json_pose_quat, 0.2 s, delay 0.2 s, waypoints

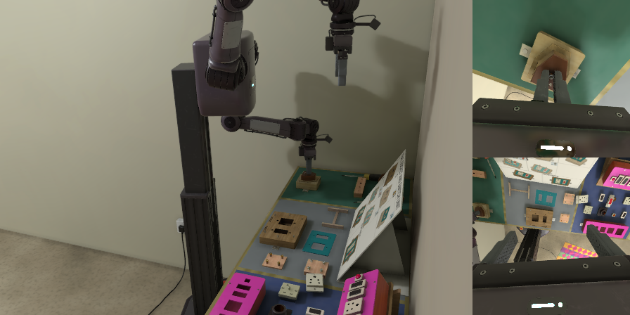R 425 -275 602, 0 0 -100, 0 -100 0, 110. L 342 223 74, 0 0 -100, 12 -99 0, 7. Base. Camera 327 -1517 870, -16 91 -38, 99 15 -6
{"right": {"position": [0.425, -0.275, 0.602], "rotation": [0.000, 1.000, 0.001, -0.001], "gripper": 0.110}, "left": {"position": [0.342, 0.223, 0.074], "rotation": [0.001, -0.998, -0.062, 0.000], "gripper": 0.007}, "base": [0.000, 0.000, 0.000]}

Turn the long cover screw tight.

{"right": {"position": [0.425, -0.274, 0.602]}, "left": {"position": [0.341, 0.223, 0.074], "rotation": [0.001, -0.982, 0.190, 0.001], "gripper": 0.000}}
